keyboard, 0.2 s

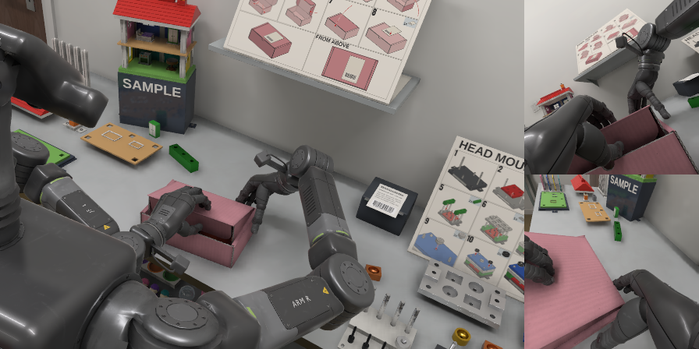R 58 731 864, -33 91 -26, -34 14 93, 96, tips 15 -10 124, 21 101 126, 4 103 126, -13 104 121, -28 102 104. L -43 696 804, 45 64 63, -21 76 -62, 31, tips 16 -25 124, 21 -70 125, 4 -72 125, -12 -75 121, -28 -69 109. Base. Camera 793, 7 58 81, 99 -13 0

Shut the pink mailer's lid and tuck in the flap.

R> x1 index 0 2 -1 L> thumb 0 3 0 index 0 -3 0
